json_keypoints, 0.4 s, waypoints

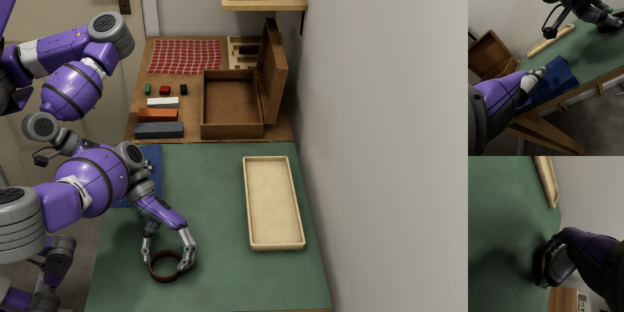R 539 -242 868, -11 -63 -77, 99 -17 0, 65, tips 14 10 124, 21 89 125, 4 91 125, -13 85 122. L 379 6 844, 12 -3 -99, -98 -13 -12, 30, tips 56 -104 74, 27 -143 97, 4 -155 100, -18 -145 98. Base. Camera 649 -789 1634, 4 75 -66, 100 -4 2
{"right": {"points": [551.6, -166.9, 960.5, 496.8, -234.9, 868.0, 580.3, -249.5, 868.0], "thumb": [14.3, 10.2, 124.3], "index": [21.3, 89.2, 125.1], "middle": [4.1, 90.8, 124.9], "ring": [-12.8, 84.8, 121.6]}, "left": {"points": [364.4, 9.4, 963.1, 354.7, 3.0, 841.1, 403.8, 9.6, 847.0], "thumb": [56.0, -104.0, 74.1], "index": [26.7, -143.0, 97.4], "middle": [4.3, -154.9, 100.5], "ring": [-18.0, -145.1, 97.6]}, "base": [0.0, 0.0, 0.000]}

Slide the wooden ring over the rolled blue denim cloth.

{"right": {"points": [551.3, -167.5, 977.2, 503.5, -236.7, 884.7, 572.5, -248.8, 884.6], "thumb": [16.1, 25.0, 123.3], "index": [21.0, 81.0, 125.7], "middle": [4.2, 84.5, 124.9], "ring": [-12.8, 84.6, 121.6]}, "left": {"points": [365.6, 9.7, 962.1, 355.9, 3.2, 840.3, 402.8, 9.5, 845.5], "thumb": [56.0, -104.3, 74.2], "index": [26.7, -143.1, 97.2], "middle": [4.4, -149.2, 105.8], "ring": [-18.1, -145.0, 97.7]}, "base": [0.3, 0.0, 0.000]}
